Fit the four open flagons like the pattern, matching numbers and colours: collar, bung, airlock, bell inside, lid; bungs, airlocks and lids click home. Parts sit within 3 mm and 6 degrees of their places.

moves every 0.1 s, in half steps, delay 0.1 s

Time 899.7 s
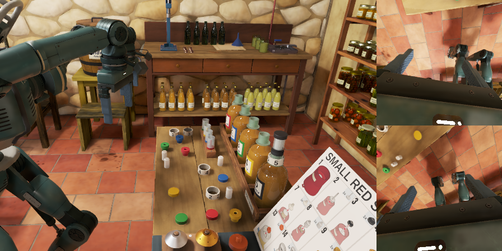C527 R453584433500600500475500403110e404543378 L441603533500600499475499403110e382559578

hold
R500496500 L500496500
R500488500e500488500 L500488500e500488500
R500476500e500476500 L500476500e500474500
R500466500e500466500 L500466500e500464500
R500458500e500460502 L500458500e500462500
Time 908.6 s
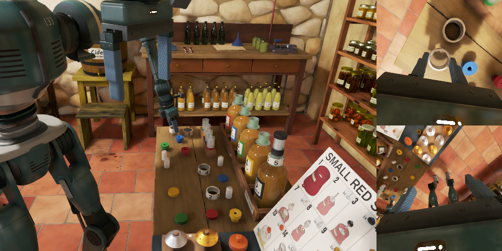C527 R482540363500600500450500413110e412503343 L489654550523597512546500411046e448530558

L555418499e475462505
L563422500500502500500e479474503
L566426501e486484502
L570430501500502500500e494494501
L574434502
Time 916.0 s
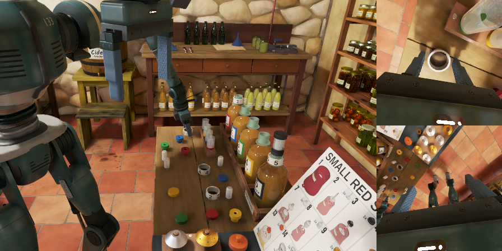C527 R482540363500600500450500413110e412503343 L504663553525597507528500404061e458542553

hold
hold
hold
L500498500
L498482498
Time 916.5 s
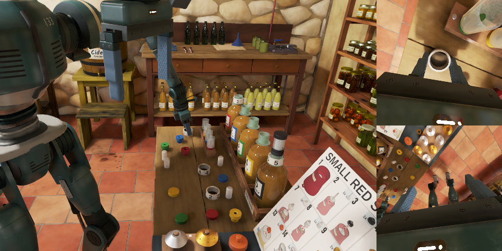C527 R482540363500600500450500413110e412503343 L504662553525597508528501404046e458542553

L501460494500502500500
L510438481500506500500
L523422465500510500500
L536420454500512500500
L545426449500514500500
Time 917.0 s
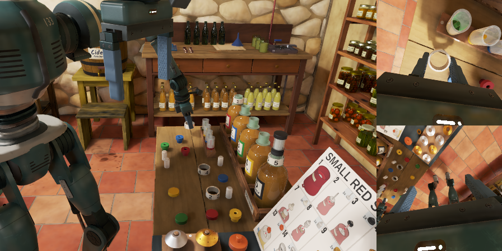C527 R482540363500600500450500413110e412503343 L508647547525597507523501403046e452531556

L549430446500514500500
L553432446500512500500
L556438445498512500500
L558442441498514500500
L560442441500512500500
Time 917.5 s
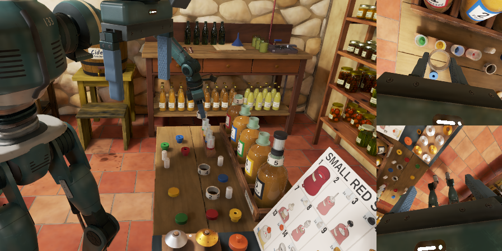C527 R482540363500600500450500413110e412503343 L522628532526597502510500400046e453531556

L560444441502512500500
L563448437500512500500
L564452438500512500500
L565456436500514500500
L565458436500514500500e552540460
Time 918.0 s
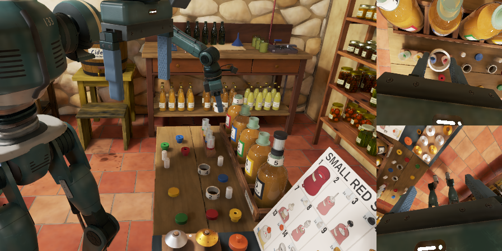C527 R482540363500600500450500413110e412503343 L539613515525597499498500400046e463542550

L567462434500512498500e559532449
L569468430500512498500e560532439
L569478430500512500500e562532429
L567488432500512500500
L553494446500508498500
